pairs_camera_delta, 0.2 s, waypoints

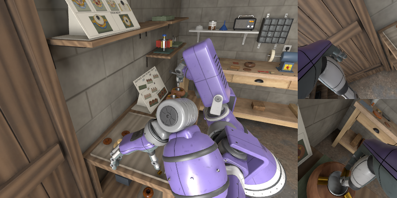R 278 -129 1508, 1 88 48, 30 -46 84, 7, tips 15 31 124, 15 63 125, 7 45 63, -10 42 56. L -34 186 470, 2 87 49, 98 9 -20, 96, tips 15 12 123, 21 -106 124, 4 -106 125, -13 -107 122. Base. Camera 1592, -2 -87 -49

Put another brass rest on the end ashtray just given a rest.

R: position x=+12 y=-8 z=+23 rotation rx=+0.5 ry=+4.5 rz=+2.1 grip=-7 thumb thumb_x=+0 thumb_y=+9 thumb_z=-2 index index_x=+1 index_y=-10 index_z=-3 middle middle_x=+0 middle_y=+0 middle_z=+0 ring ring_x=+0 ring_y=+0 ring_z=+0 | L: position x=+0 y=+0 z=+1 rotation rx=+0.0 ry=-0.1 rz=+0.0 | base forward=+1 left=+0 turn_left=+0.0
